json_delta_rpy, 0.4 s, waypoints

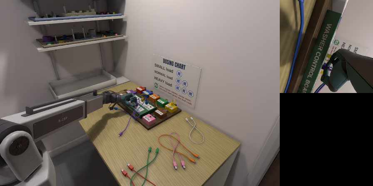R 755 141 68, 37 -85 -38, 92 39 2, 0, tips 18 39 104, 19 60 104, 7 32 69, -8 28 63, -18 31 56. Base. Camera 123 -552 693, 60 63 -49, 71 -70 -3

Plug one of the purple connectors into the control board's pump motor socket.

{"arm": {"position": {"x": 0.6, "y": 0.3, "z": 0.3}, "rotation": {"roll": 0.0, "pitch": -0.1, "yaw": -0.1}, "thumb": {"thumb_x": -0.4, "thumb_y": -0.7, "thumb_z": 0.2}, "index": {"index_x": 0.1, "index_y": 0.9, "index_z": 0.0}, "middle": {"middle_x": 0.0, "middle_y": -0.5, "middle_z": 0.1}, "ring": {"ring_x": -0.9, "ring_y": 0.0, "ring_z": 0.0}}, "base": {"forward": 0.1, "left": 0.0, "turn_left": 0.0}}
